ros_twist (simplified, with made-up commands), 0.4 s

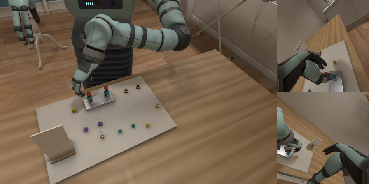R 435 -170 1135, 0 0 -100, 100 0 0, 81, tips 13 -10 103, 18 89 104, 3 90 105. L 488 -61 944, 0 0 -100, -82 57 0, 25, tips 13 -21 105, 20 -58 106, 6 -58 106. Camera 895 31 1401, -63 14 -76, 13 99 8

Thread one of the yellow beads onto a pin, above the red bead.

right_twist: {linear: {x: 0.000, y: -0.001, z: 0.000}, angular: {x: 0.00, y: 0.00, z: 0.00}}
right_gripper: {position: 0.081}
right_thumb: {thumb_x: 0.000, thumb_y: 0.000, thumb_z: 0.000}
right_index: {index_x: 0.000, index_y: 0.000, index_z: 0.000}
right_middle: {middle_x: 0.000, middle_y: 0.000, middle_z: 0.000}
left_twist: {linear: {x: 0.043, y: -0.098, z: -0.076}, angular: {x: 0.00, y: 0.00, z: 0.00}}
left_gripper: {position: 0.025}
left_thumb: {thumb_x: 0.000, thumb_y: 0.000, thumb_z: 0.000}
left_index: {index_x: 0.000, index_y: 0.000, index_z: 0.000}
left_middle: {middle_x: 0.000, middle_y: 0.000, middle_z: 0.000}
